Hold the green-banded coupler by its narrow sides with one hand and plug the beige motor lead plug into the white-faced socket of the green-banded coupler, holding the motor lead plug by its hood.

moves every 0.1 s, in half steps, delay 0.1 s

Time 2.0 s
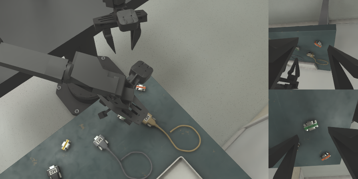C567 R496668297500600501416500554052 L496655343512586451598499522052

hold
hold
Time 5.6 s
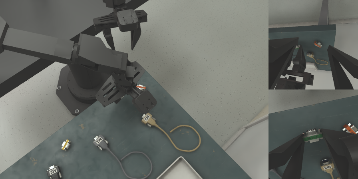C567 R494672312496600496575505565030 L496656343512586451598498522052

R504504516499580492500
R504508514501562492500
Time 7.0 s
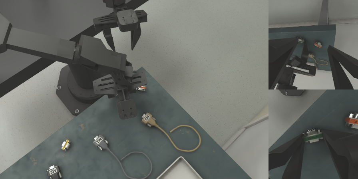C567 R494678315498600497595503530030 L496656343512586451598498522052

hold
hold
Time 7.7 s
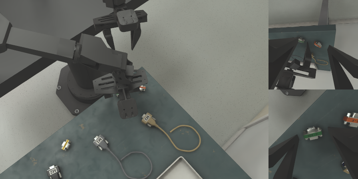C567 R495673314498600496594503533052 L496656343512586451598498522052

R595416417469434470500
R599438415465434471500
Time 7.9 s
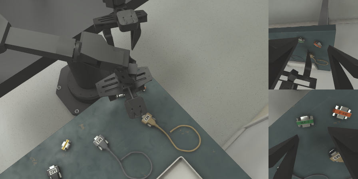C567 R501667309506599490587500549052 L496656343512586451598498522052

R589468420464438475500
R572478437469446480500
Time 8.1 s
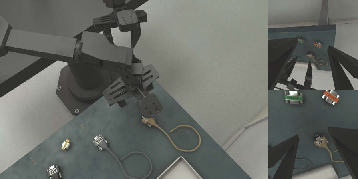C567 R508663302515597483576500565052 L496656343512586451598498522052

R550478458473458484500
R533476477482472487500
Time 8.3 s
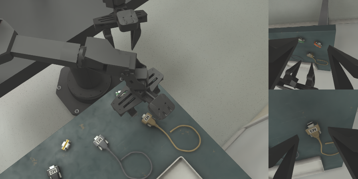C567 R513664297521595478565503576052 L496656343512586451598498522052

hold
hold
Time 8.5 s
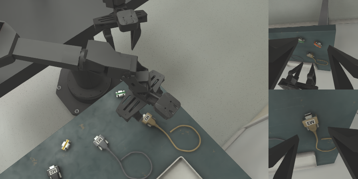C567 R515664295525594475559505581052 L496656343512586451598498522052

hold
hold
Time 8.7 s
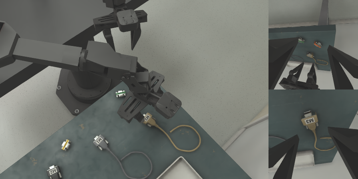C567 R515664295526593475558506581052 L496656343512586451598498522052

R506488499497498496500
R506504497498498498500
R506522497496496501500
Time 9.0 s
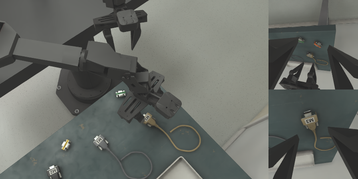C567 R516664295526593475558506581052 L496656343512586451598498522052

R506538497
R506540499
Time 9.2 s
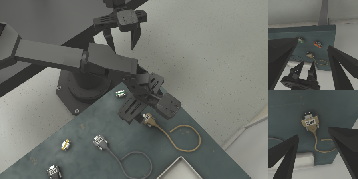C567 R516669295525593474557507582052 L496656343512586451598498522052

R506536501498498498500
R505528503
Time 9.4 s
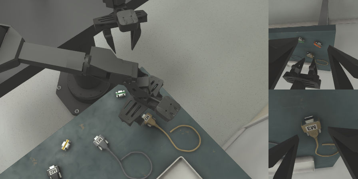C567 R516672295525593474557508582052 L496656343512586451598498522052

R505520503
hold
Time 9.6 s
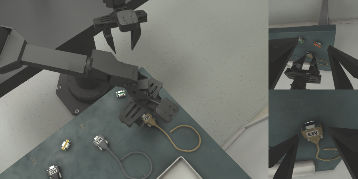C567 R515675295525593474557508582052 L496656343512586451598498522052

hold
hold
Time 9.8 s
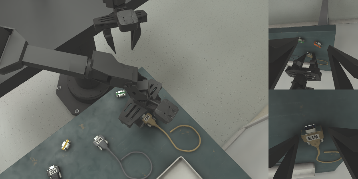C567 R515676295525593474556508582052 L496656343512586451598498522052

R506490501
R506490501499500496460
R506490501499500496460
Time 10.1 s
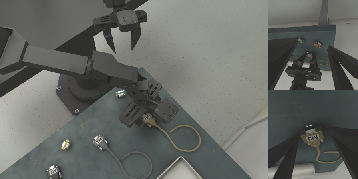C567 R515676295525593474556508582052 L496656343512586451598498522052

R506488501499500496460
R506488501500498498490
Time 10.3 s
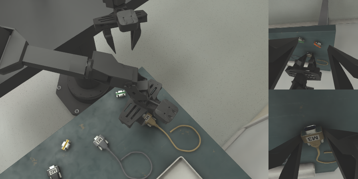C567 R515676295525593474557508582033 L496656343512586451598498522052

R506480501499498496490 L497486492
R504446501499500492490 L498484472
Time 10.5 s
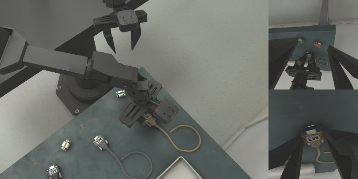C567 R515676295525593474556508582033 L496656343512586451598498522052

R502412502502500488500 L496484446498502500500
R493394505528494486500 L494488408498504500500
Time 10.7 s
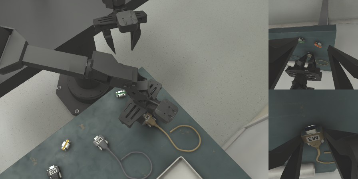C567 R514675295524594475556508582033 L495656339512586451598498520052

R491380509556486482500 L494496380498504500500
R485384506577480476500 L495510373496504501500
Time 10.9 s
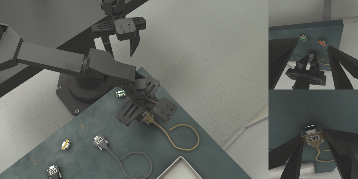C567 R513671298526596486552498585033 L495657333512587451598497519052

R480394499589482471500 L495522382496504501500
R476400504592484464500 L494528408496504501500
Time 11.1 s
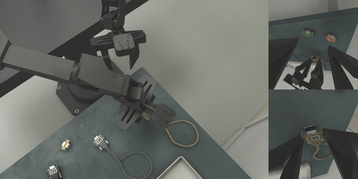C567 R510666297532593517545470584034 L494661321512587451598496517052

R475402512593488458500 L494526432496504501500
R475400520590494450490 L496512458
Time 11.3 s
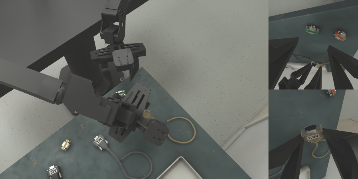C567 R508663298537586535539451578033 L494664318512587452599496516052

R473400520589504446490
R468396519584516441490
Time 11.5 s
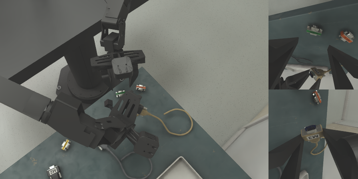C567 R505659300546570555531429564033 L494666316512587452599496516052

R464394513580530440500
R460396506572544441500
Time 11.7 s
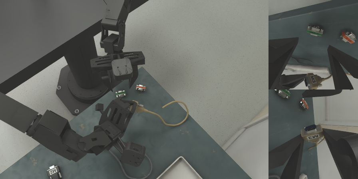C567 R501654301561543567521410539033 L494667316512587452599496516052

R456400501564556442500
R455410495549564448500
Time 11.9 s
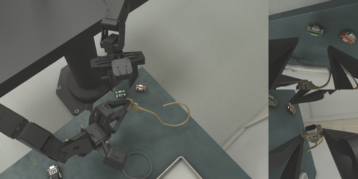C567 R498650302572527564514404524033 L494667316512587452599496516052

R452420493536566456500
R458432490523560466500
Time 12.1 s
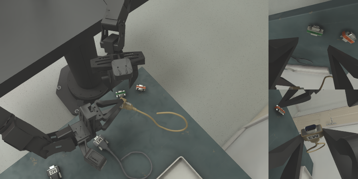C567 R493646301587509548505401510033 L494667316512587452599496516052

R464442491515548476500
R479452493508532483500
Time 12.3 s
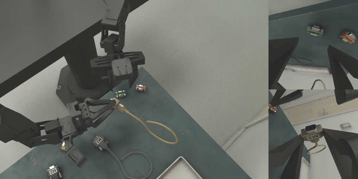C567 R491645301592504539502400506033 L494667316512587452599496516052

R489458494
hold
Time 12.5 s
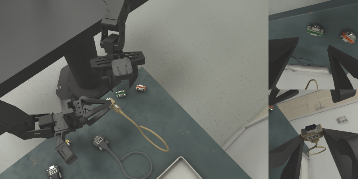C567 R489644300595502533501400504033 L494667316511587452599496516052

hold
hold
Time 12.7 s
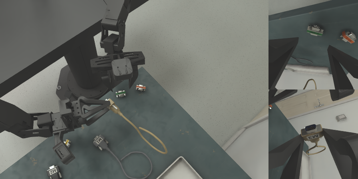C567 R489644300595502532501400504033 L494667316511587452599496516052

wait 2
L496484488494500501500
L496494486
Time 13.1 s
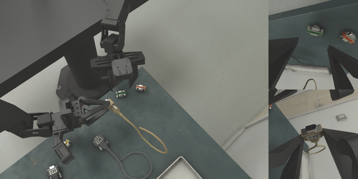C567 R489644300595502532501400503033 L494667316512587452599496516052

L496512488494498499500
L495526493
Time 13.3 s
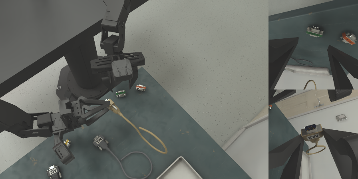C567 R489644300595502532501400503033 L494669315512587452599495516052

L495526493
L493522497
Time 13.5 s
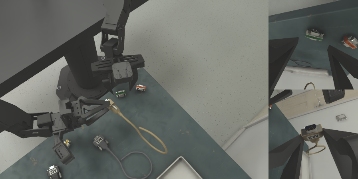C567 R489644300595502532501400503033 L494673315513586451598495517052

L495510497
hold
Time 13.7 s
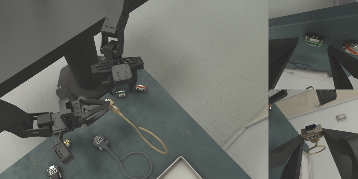C567 R489644300595502532501400503033 L494674315513586451598495517052

L497492494498500500500
hold
